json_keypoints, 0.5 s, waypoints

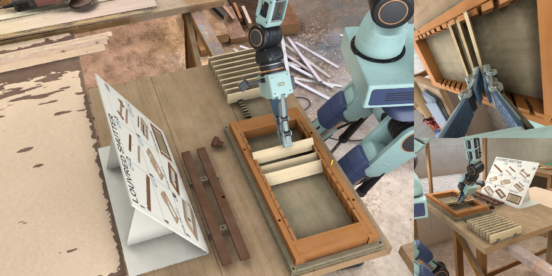R 314 219 61, -16 61 -77, 19 -75 -64, 4. Camera 548 1135 1056, -2 -69 -73, -100 5 -2
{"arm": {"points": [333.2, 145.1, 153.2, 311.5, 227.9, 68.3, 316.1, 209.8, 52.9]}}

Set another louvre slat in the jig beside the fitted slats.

{"arm": {"points": [329.2, 157.1, 138.5, 308.6, 238.6, 52.2, 312.3, 223.6, 39.5]}}
